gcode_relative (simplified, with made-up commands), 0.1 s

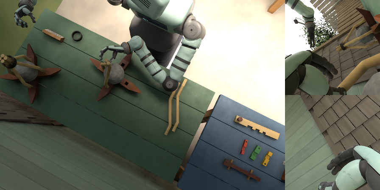R 511 -453 401, 31 94 11, 81 -32 48, 27, tips 13 20 105, 18 59 105, 3 59 105. L 462 -127 179, 99 -9 -6, 6 92 -39, 28, tips 12 -19 105, 18 -60 106, 3 -60 105. Base. Camera 715 244 1370, -15 -8 -99, -46 89 -1

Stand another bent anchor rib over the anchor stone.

T2 G91 G1 X-8.4 Y-1.8 Z1.4 A0.0 B0.0 C0.0 S29.8
